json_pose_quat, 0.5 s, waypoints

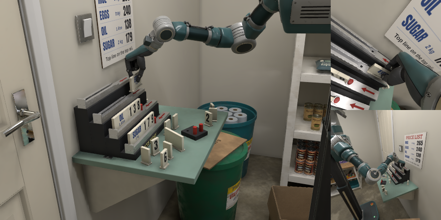R 608 -158 982, 8 -1 -100, 100 -6 8, 0, tips 15 35 124, 16 54 126, 7 45 63, -10 42 56, -22 42 50. Base. Camera 128 951 1331, 29 -88 -37, -95 -30 -4
{"arm": {"position": [0.608, -0.158, 0.982], "rotation": [0.031, 0.726, 0.686, 0.027], "gripper": 0.000, "thumb": [0.015, 0.035, 0.124], "index": [0.016, 0.054, 0.126], "middle": [0.007, 0.045, 0.063], "ring": [-0.010, 0.042, 0.056], "little": [-0.022, 0.042, 0.050]}, "base": [0.000, 0.000, 0.000]}

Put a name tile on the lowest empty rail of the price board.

{"arm": {"position": [0.612, -0.156, 0.977], "rotation": [0.028, 0.732, 0.680, 0.026], "thumb": [0.016, 0.047, 0.121], "index": [0.018, 0.043, 0.122], "little": [-0.021, 0.041, 0.051]}}
